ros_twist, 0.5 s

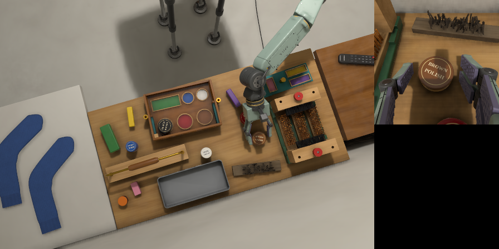R 844 -24 837, 79 -4 -62, -6 -100 -1, 70. Base. Camera 817 -311 1923, -10 4 -99, 34 94 0

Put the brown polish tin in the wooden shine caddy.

twist: {linear: {x: 0.001, y: 0.001, z: -0.004}, angular: {x: 0.00, y: 0.00, z: 0.00}}
gripper: {position: 0.046}
cmd_vel: {linear: {x: 0.000, y: 0.000}, angular: {z: 0.000}}
